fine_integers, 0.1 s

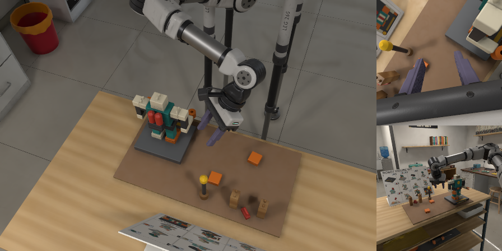R 739 73 155, 38 -36 -85, -69 -72 0, 50. Base. Camera 1264 283 1025, -51 -26 -82, -39 92 -5
73851,7315,15464,26363,-10584,7470,4983,0,0,0

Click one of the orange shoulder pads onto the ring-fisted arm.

74575,9069,12765,27781,-7363,8406,4983,3,-7,0
